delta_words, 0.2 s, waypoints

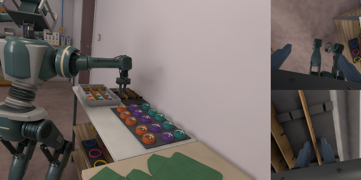R -44 460 1367, 1 100 -1, -87 0 -48, 24. L -737 198 1332, 0 100 0, 99 0 -10, 110. Base. Camera 499, 4 30 95, 99 -15 0

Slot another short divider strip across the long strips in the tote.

R right 0 close 24 L right 0 B500500500
